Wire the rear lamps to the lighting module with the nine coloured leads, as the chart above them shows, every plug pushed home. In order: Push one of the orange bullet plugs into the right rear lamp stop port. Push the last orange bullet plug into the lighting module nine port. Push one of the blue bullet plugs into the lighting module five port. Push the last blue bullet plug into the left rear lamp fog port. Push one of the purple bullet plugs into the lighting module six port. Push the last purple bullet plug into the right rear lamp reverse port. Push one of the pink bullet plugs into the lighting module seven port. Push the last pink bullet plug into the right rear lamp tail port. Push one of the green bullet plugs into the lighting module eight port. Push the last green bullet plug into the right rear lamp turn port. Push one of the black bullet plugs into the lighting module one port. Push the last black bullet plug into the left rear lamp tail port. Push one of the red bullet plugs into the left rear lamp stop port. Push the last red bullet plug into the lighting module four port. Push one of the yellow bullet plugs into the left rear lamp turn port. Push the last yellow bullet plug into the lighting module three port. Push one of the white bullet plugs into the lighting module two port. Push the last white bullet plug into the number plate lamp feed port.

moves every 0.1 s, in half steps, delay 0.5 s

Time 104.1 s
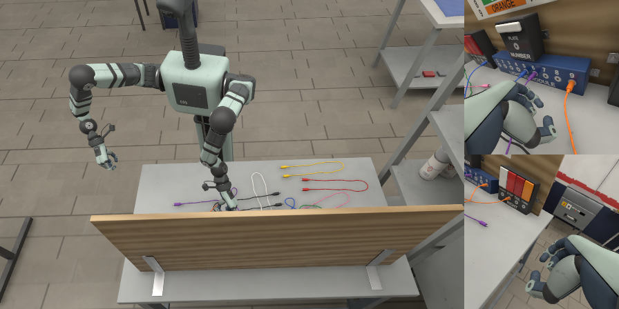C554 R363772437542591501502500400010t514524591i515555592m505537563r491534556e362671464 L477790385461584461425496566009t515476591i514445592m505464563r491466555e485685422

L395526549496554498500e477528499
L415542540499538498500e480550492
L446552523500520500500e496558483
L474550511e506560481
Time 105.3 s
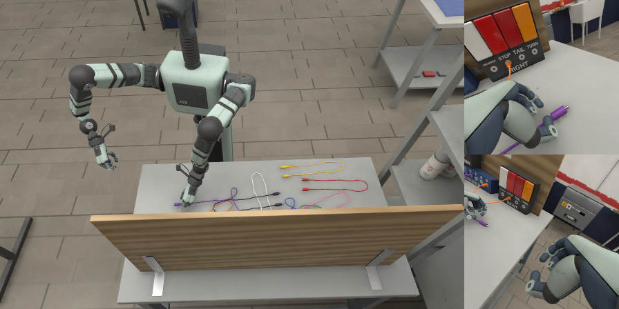C554 R363771437542591501502500400010t514524591i515555592m505537563r491534556e362671464 L433805406449586499499500600009t515476591i514445592m505464563r491466555e475697422

L492508503500494500500t500497499i501503499m500500499
L494506502500494500500t500500501i500499501m500500501
L494506502500494500500
L494506502500494500500
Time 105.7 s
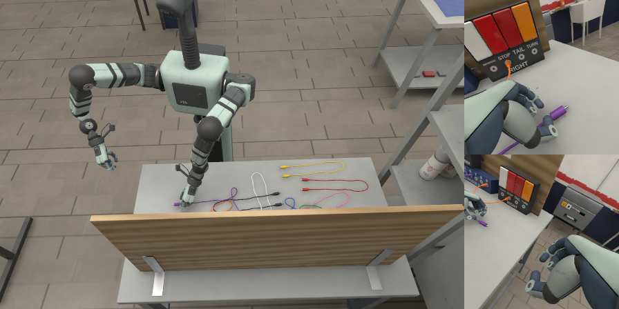C554 R363771437542591501502500400010t514524591i515555592m505537563r491534556e362671464 L432805406449586499498500600008t515476591i515447592m505464562r491466555e475697422

L491508501
L496508501500496500500
L500508503
L501508502
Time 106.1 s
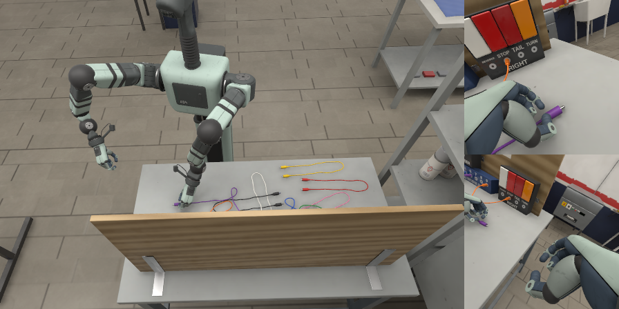C554 R363771437542591501502500400010t514524591i515555592m505537563r491534556e362671464 L431807406449586497494500600004t515473590i515449591m505464562r492467555e475700422

L501508502
L501508502
L501508502
L501510502
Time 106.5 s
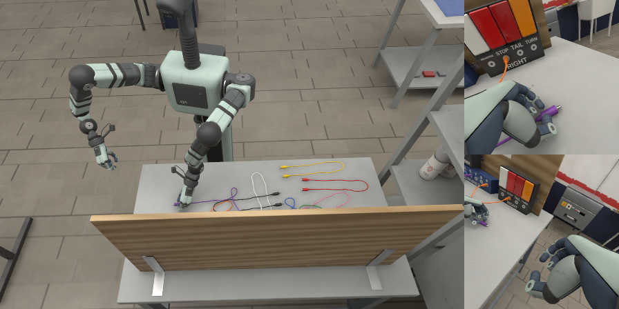C554 R363771437542591501502500400010t514524591i515555592m505537563r491534556e362671464 L429809406449586496491500600005t515473591i515448592m505464562r492467555e474703422

L501510502
L501498502
Lt499501500
L503498500i499499500
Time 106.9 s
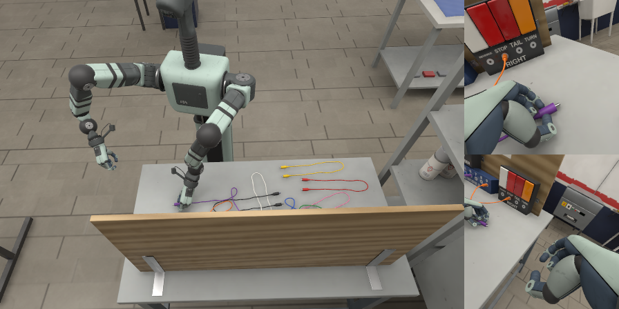C554 R363771437542591501502500400010t514524591i515555592m505537563r491534556e362671464 L429811406449586496491500600005t515473591i515448592m505464562r492467555e473705422

hold
hold
hold
hold
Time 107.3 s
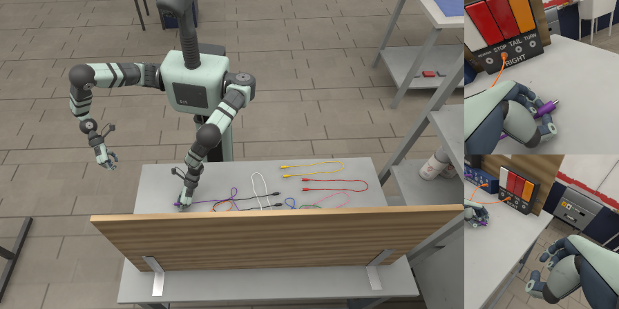C554 R363771437542591501502500400010t514524591i515555592m505537563r491534556e362671464 L429811406449586496491500600005t515474591i515448592m505464562r492467555e473706422

Lt500498500i500502500
Lt500495500i501505500
Li501505500
Lt500501499i500501499
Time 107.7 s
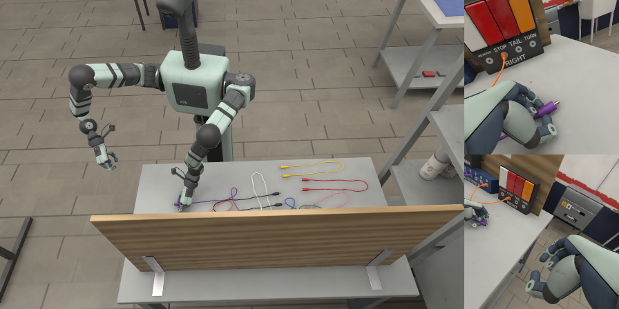C554 R363771437542591501502500400010t514524591i515555592m505537563r491534556e362671464 L429811406449586496491500600006t514474591i515447592m505464562r492467555e473706422

Lt501496497i501504497m500500499r500499499
Lt501491495i501509495m500500497r500500498
Lt501488494i502511494r500500497
Lt501493497i502507497m500500497
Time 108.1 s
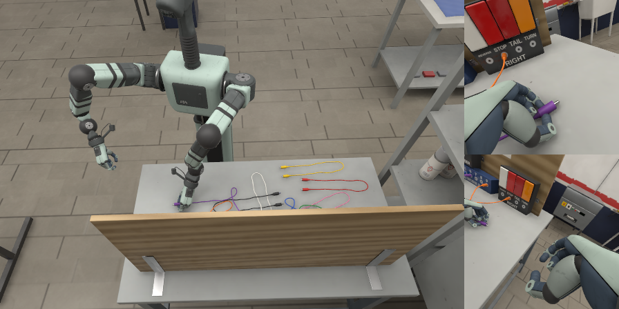C554 R363771437542591501502500400010t514524591i515555592m505537563r491534556e362671464 L429811406449586496491500600003t514472591i515449593m505464562r492467555e473706422

Lt501497499i501503499m500500497r500500498
Li500504498r500500498
Lm500500497r500500498
Lr500500498
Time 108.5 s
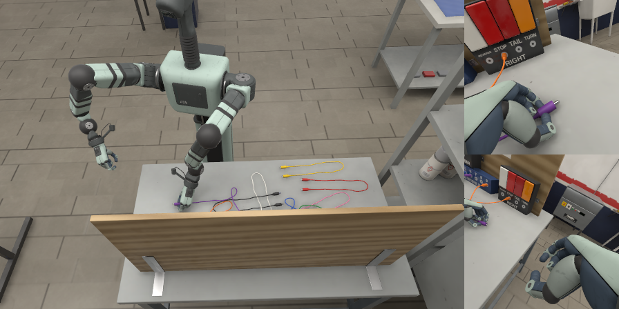C554 R363771437542591501502500400010t514524591i515555592m505537563r491534556e362671464 L429811406449586496491500600002t515472590i515450591m505464560r492466554e473706422

hold
L501494502t501494498m500500498r500499498
L501476502t501492496i502507496
L503452500501496502500m500499498
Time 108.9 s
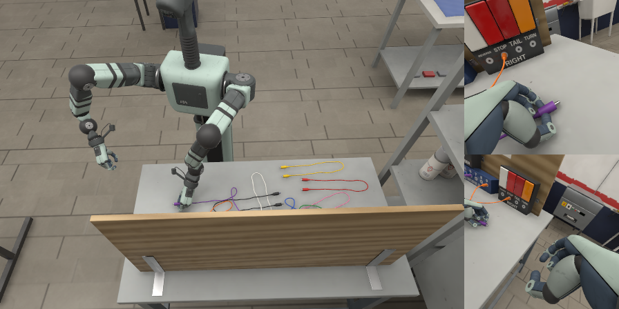C554 R363771437542591501502500400010t514524591i515555592m505537563r491534556e362671464 L429811406449586496491500600003t515472590i515450591m505463557r492466551e473706422

L506426498505478504500t501491496i502508496r500499499
L513410494511456505500r500499499e517454500
L520406483512442506500t501491496i500509495e509452506
L526414474512438506500t502489495i501511494r500499499e506454508
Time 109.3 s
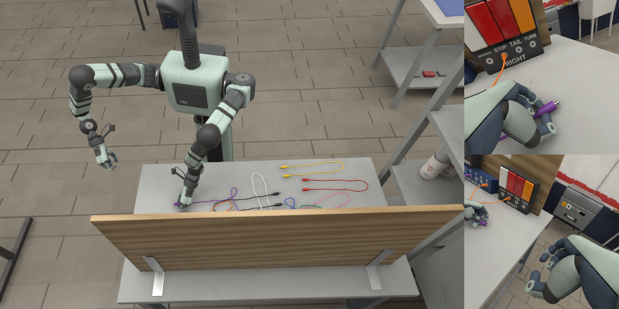C554 R363772437542591501502500400010t514524591i515555592m505537563r491534556e362671464 L429809406449586496491500600002t515472590i515450591m505463554r491466549e474704422

L533428467512436506500t502487494i502513493e509462506
L537440459511434509500t502485493i501515492e510460508
L544462452510434510500t503484491i500516490e504468509
L548482447508436511500t504482490i503517488
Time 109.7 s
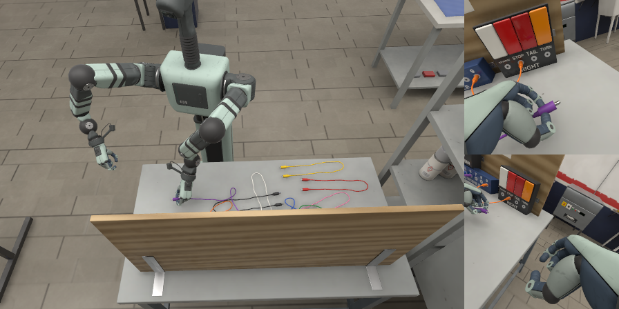C554 R363771437542591501502500400010t514524591i515555592m505537563r491534556e362671464 L431793404448585488466493594002t515471589i516450591m505462553r491465548e477695422

L549508448506436513500e502510496
L547530448505436514500t503485492i502514491e491526494
L543548450505436514500t502489495i502510494m500499499e486546490
L538556449503436515500t502492497i501508496
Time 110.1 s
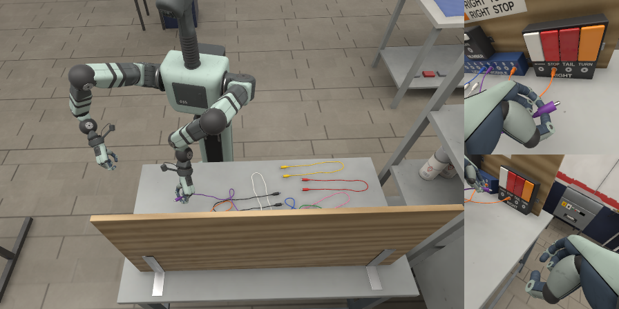C554 R363772437542591501502500400010t514524591i515555592m505537563r491534556e362671464 L438780395453583471429483568001t514471590i516451591m505462553r491464547e479686423

L534564447502440513500t502491496i501509495
L528566446500448510500t502492496i501509495
L518558453497468507500t502490495i502510494
L511544463498488504500t502488494i501512493m500501501
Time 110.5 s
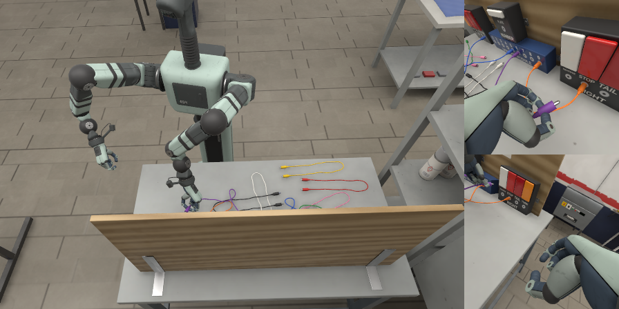C554 R363771437542591501502500400010t514524591i515555592m505537563r491534556e362671464 L448785383462580454408473529002t515471590i516451591m505462553r491464547e478691422

L505524479t502486493i501514491e498536501
L503508493500500500500e497520500
L503498500t503491496i497509494m500500499e498508501
Lt503492497i499508496e497504500
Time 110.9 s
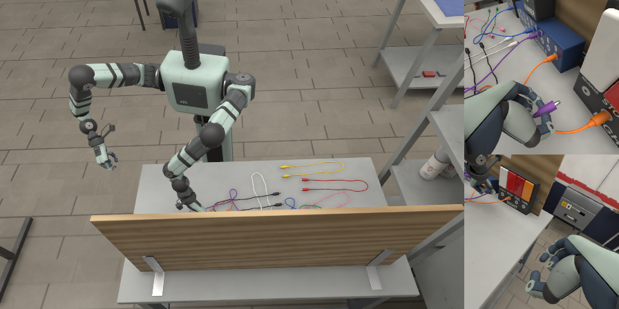C554 R363772437542591501502500400010t514524591i515555592m505537563r491534556e362671464 L453797373474578444406466496003t515471590i517451592m505462552r491464547e476703420

hold
hold
L502500486503504500500
L502502472506506501500
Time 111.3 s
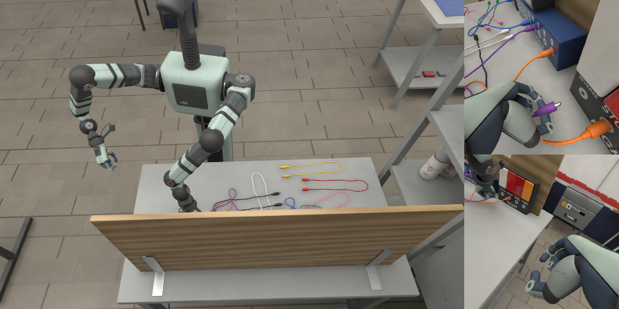C554 R363771437542591501502500400010t514524591i515555592m505537563r491534556e362671465 L453802369475578443406465494002t514471590i517451591m505462553r491464547e475710421

L502502464506508501500
L501502467506508501500
L502500474
L502500482503502500500
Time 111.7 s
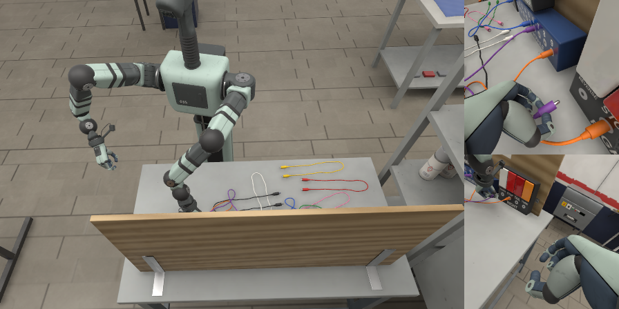C554 R363772437542591501502500400010t514524591i515555592m505537563r491534556e362671464 L453802369475578443406465494002t515472590i515451592m505462552r491464547e475710421

L501498487
L503498490
hold
L504498499t502490496i502509495m500500501
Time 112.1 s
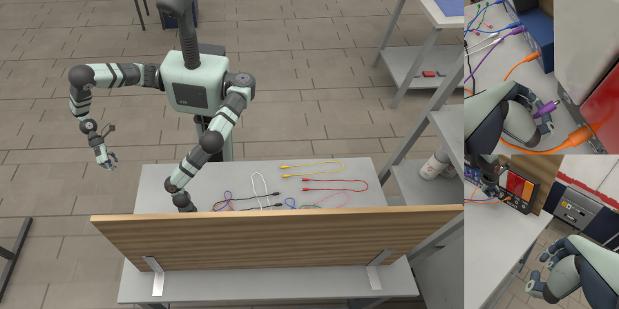C554 R363771437542591501502500400010t514524591i515555592m505537563r491534556e362671464 L453803361472580448406465497002t515472590i515451592m505462552r491464547e475713421

Lt502488494i502511493
Lt503486493i503513492
L504498499t503484491i503515490
L504494495497496500500t503482490i504516490
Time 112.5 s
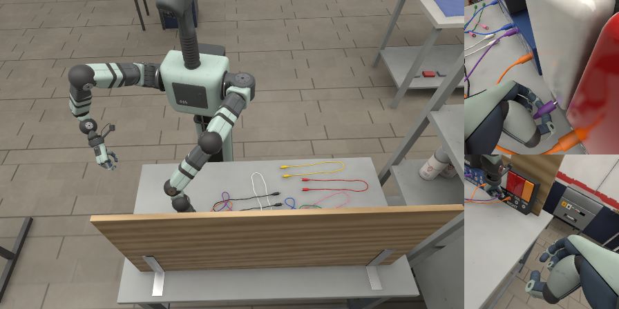C554 R363771437542591501502500400010t514524591i515555592m505537563r491534556e362671464 L453803359471581449406465497002t515472590i515451592m505462552r491464547e474715421

L506492491496494501500i504517489
L506490488496494501500
L507490485494494499500
L507492483492494499500
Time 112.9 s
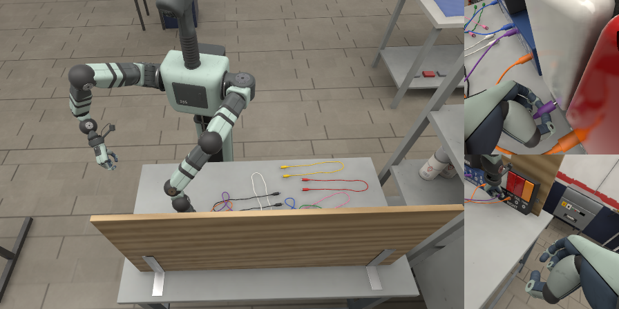C554 R363771437542591501502500400010t514524591i515555592m505537563r491534556e362671464 L453803359471581448406465497002t515471590i515451591m505462553r491464547e474715422

L505492479490494500500
L506492477
L506492477t505482490
L506494481496500501500
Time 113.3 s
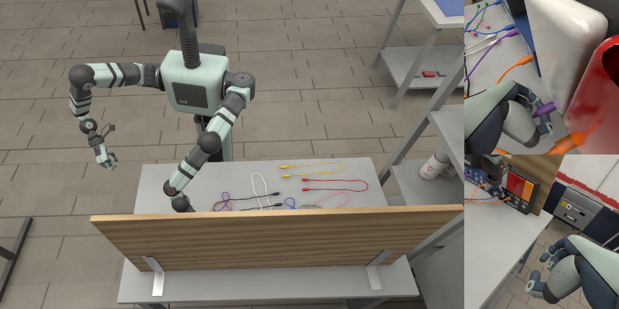C554 R363771437542591501502500400010t514524591i515555592m505537563r491534556e362671464 L453802357474580446406465495001t513470589i515451591m505462553r491464547e472716422

hold
hold
L504496492
L503498498t505488494i503513493m500500502r500501502
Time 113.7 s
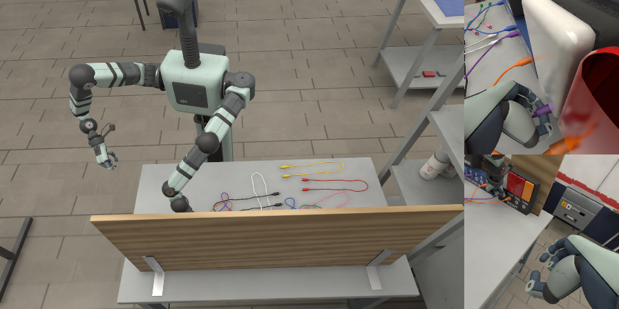C554 R363771438542591501502500400010t514524591i515555592m505537563r491534556e362671464 L453802356475578443406465493001t512470589i515451591m505462553r491464547e471718423

L503500500t504498499i501503498m500500505r500502505
L502498506t503505501i499495500m500502507r500501506
L501488526t502506502i499494501m500501507r500500506
L503474547500504497500t502506502i499494501m500501504r500501506
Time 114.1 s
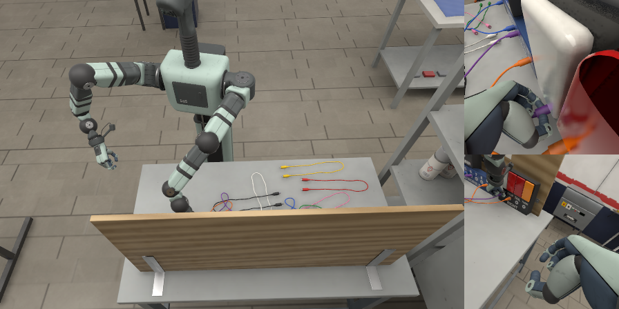C554 R363771438542591501502500400010t514524591i515555592m505537563r491534556e362671464 L453802355475577442406465494001t511470589i515451591m505462553r491464547e470719424

L516452557501520494500t501503500i500497500m500499503r500501505
L530434557500536493500i500499500r500501501e573410476
L546432558500544490500i500501500
L562446564500546490500r500500499
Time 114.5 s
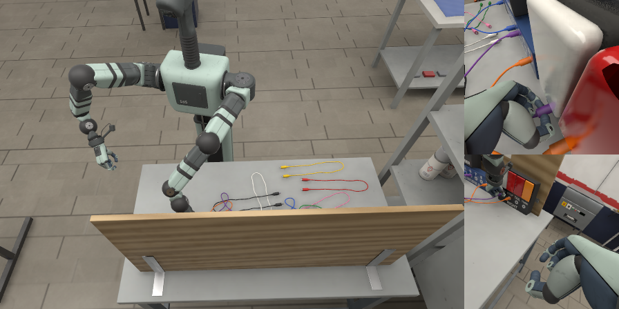C554 R363772437542591501502500400010t514524591i515555592m505537563r491534556e362671464 L453801356475577441406465494005t514473590i515447591m505464558r492465552e471717423

L569464567500542490500
L563478558501528494500
L544488542500514497500
L522494521
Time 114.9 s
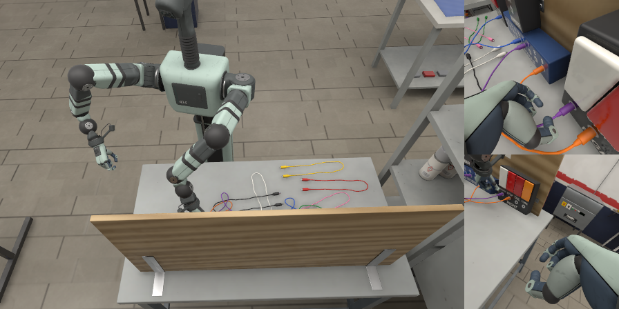C554 R363772437542591501502500400010t514524591i515555592m505537563r491534556e362671464 L457791367469578446405469510011t515477590i514444592m505463562r492467556e481702419

hold
L501500502
hold
B501502503
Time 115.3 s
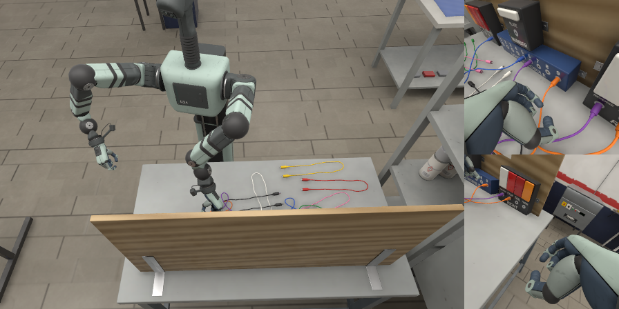C554 R363771437542591501502500400010t514524591i515555592m505537563r491534556e362671464 L470784380461580455409475534011t515477590i514444592m505463562r492467556e499687418

B506511514
B514525531
B521539547
B525548558
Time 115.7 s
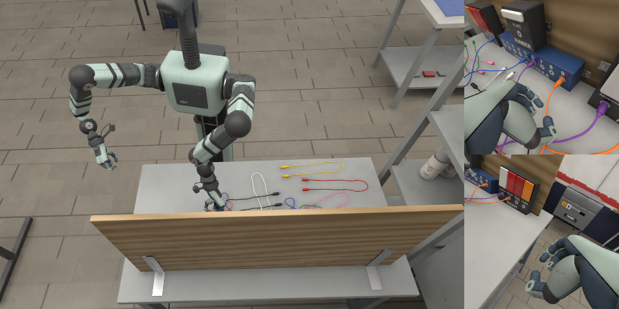C554 R363772437542591501502500400010t514524591i515555592m505537563r491534556e362671464 L471784381461580455409475534011t515477590i514444592m505463562r492467556e499687418

B525550560
L505498504500502500500 B523545554
L492492513 B518534542
B510519525
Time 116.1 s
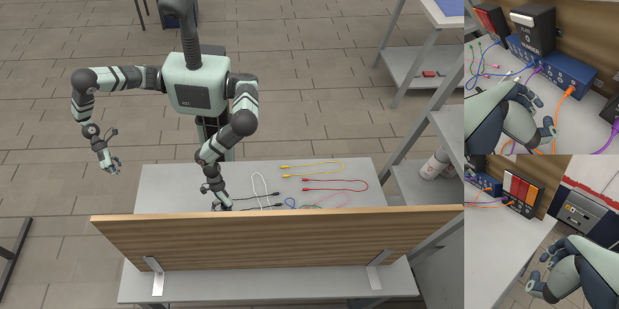C554 R376772424543590503510499400010t514524591i515555592m505537563r491534556e374671450 L487784376465580452407476527011t515477590i514444592m505463562r492467556e515687415

hold
hold
hold
hold
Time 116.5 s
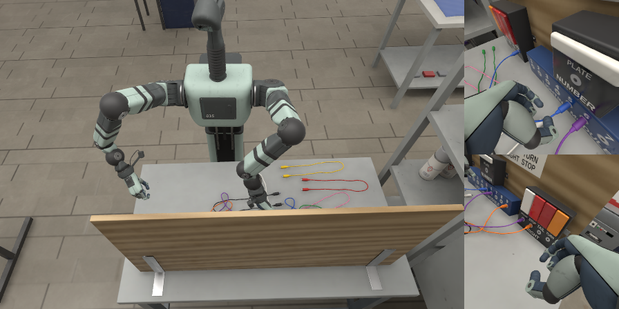C554 R408771399540591510524500403010t514524591i515555592m505537563r491534556e396671429 L526785368471581448404474514011t515477590i514444592m505463562r492467556e541687412

hold
hold
hold
hold
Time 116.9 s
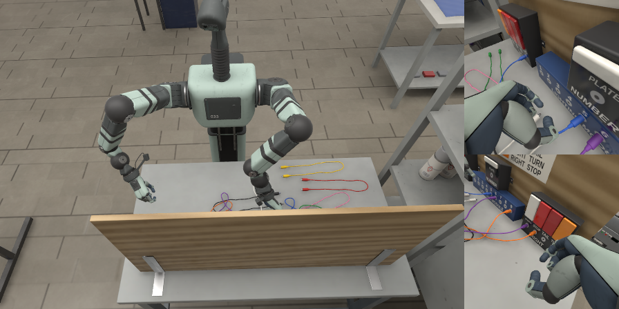C554 R411771398541591511527499404010t514524591i515555592m505537563r491534556e403671424 L529784370473580447404476512011t515477590i514444592m505463562r492467556e548687412

hold
hold
L532506511500510497500
L567514522499522496500
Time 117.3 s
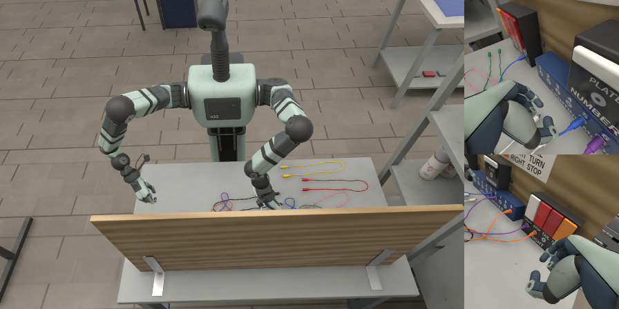C554 R412771397541591511527500404010t514524591i515555592m505537563r491534556e404671423 L531785369473581447404475511011t515477590i514444592m505463562r492467556e549687412

L587520527499540491500
L589520530498556487500e609494544
L579518530495560486500e594482551
L568512523494556487500e585484555
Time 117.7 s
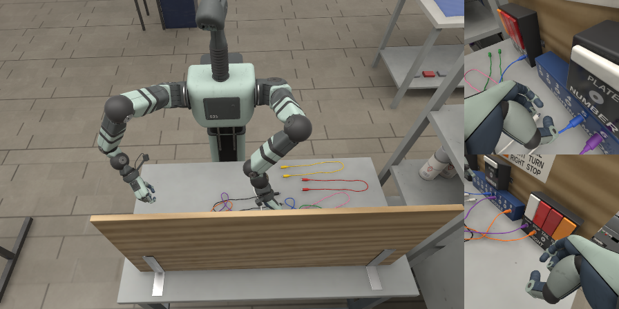C554 R411771397541591511527500404010t514524591i515555592m505537563r491534556e404671423 L530784369473581447404475512011t515477590i514444592m505463562r492467556e548687412

L560512519494552487500e586500557
L559516518492552489500e582518555
L559522518490552490500e570528548
L555532515490550490500
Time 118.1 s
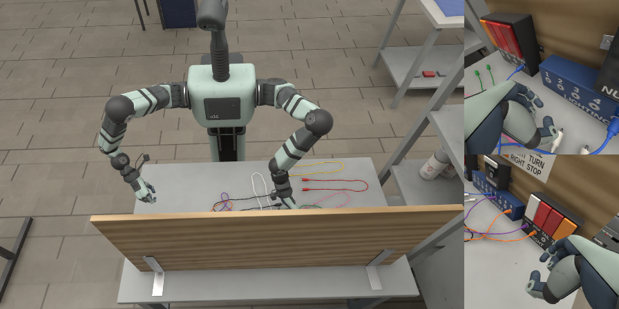C554 R412771397541591511527500404010t514524591i515555592m505537563r491534556e404671423 L547789375464583457410483541011t515477590i514444592m505463562r492467556e566686418

L549546514489548491500
L529550509491536494500
L510548503495520496500
L496530498
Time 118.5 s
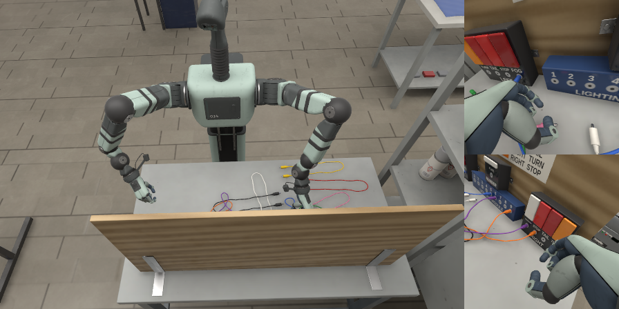C554 R412771397541591511527500404010t514524591i515555592m505537563r491534556e404671423 L561793380457585469434493574011t515477590i514444592m505463562r492467556e587687432

L496512501
hold
hold
hold
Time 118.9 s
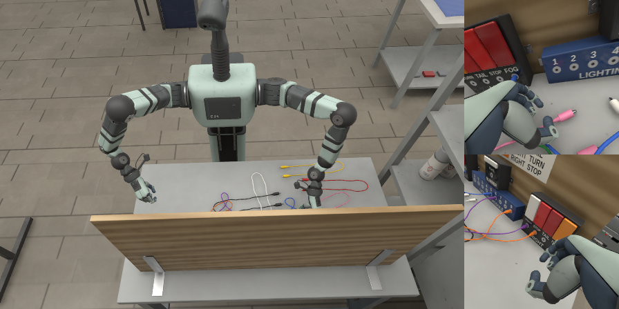C554 R412771397541591511527500404010t514524591i515555592m505537563r491534556e404671423 L568803381454586476454500589011t515477590i514444592m505463562r492467556e592698433

hold
hold
L497498500
hold
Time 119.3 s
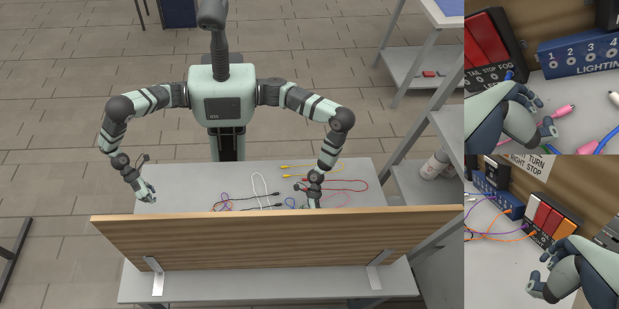C554 R412771397541591511527500404010t514524591i515555592m505537563r491534556e404671423 L567805381454586477455500589011t515477590i514444592m505463562r492467556e591700432

hold
hold
hold
L496502501500502500500
L492504499500504500500
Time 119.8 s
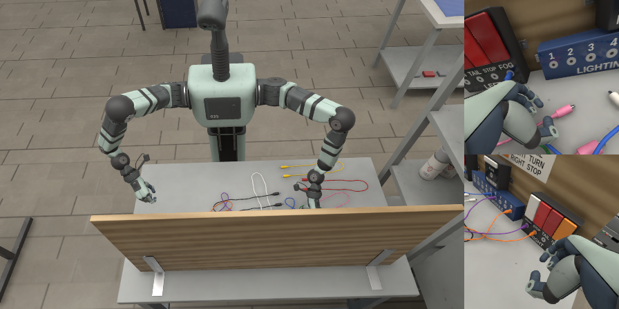C554 R412771397541591511527500404010t514524591i515555592m505537563r491534556e404671423 L567805381454586477455500589011t515477590i514444592m505463562r492467556e591700432

L489504495
L490504497500502500500
L492506499500504500500
L490506497
L490504497
L490504497500502500500
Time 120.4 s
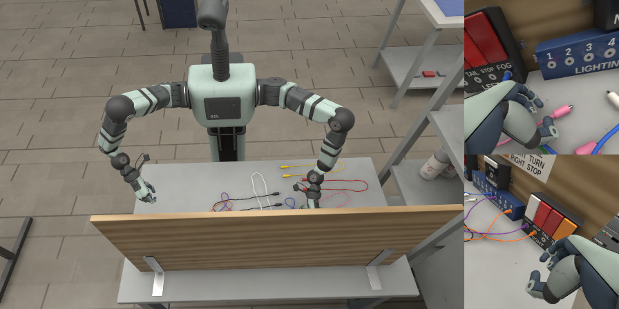C554 R412771397541591511527500404010t514524591i515555592m505537563r491534556e404671423 L566805381454586477456500590011t515477590i514444592m505463562r492467556e591700432

L492506499500504500500
L492506499
L490504497500504500500
L493506497
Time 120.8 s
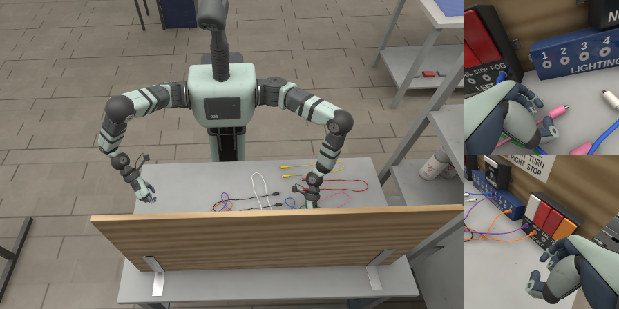C554 R412771397541591511527500404010t514524591i515555592m505537563r491534556e404671423 L564807379453586478458500591011t515477590i514444592m505463562r492467556e589702430

L496508501
L500508503
L500508503
L500508503
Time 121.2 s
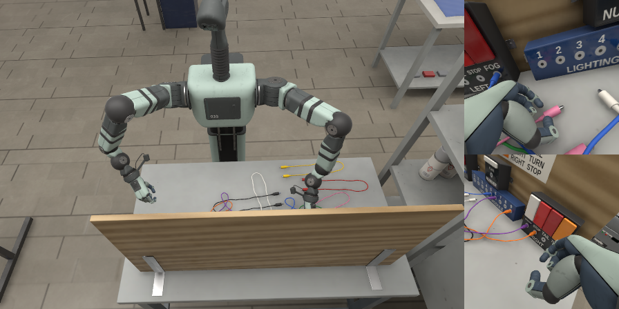C554 R412771397541591511527500404010t514524591i515555592m505537563r491534556e404671423 L563808379453586479460500591011t515477590i514444592m505463562r492467556e588703429

L498508501
L500508500
L500510503
L500498503t499499500
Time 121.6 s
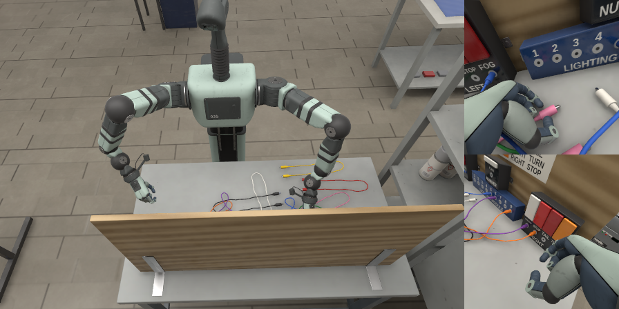C554 R412771397541591511527500404010t514524591i515555592m505537563r491534556e404671423 L562810378452586480461500592011t515477590i514444592m505463562r492467556e588705428

Lt499499501
Lm500501500
hold
hold
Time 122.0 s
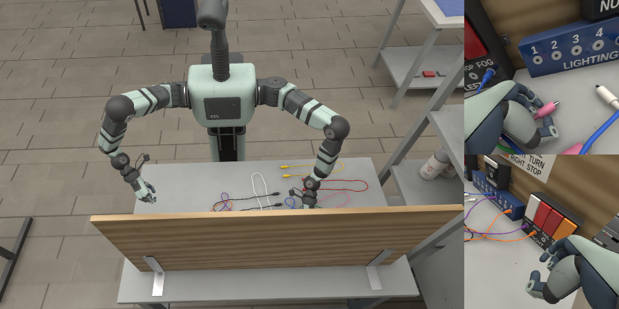C554 R412771397541591511527500404010t514524591i515555592m505537563r491534556e404671423 L561812378452585480461500592010t515477590i515445591m505463562r492467556e587707427

hold
hold
Lt500498500i500503500
L501498504t500496500i501505500
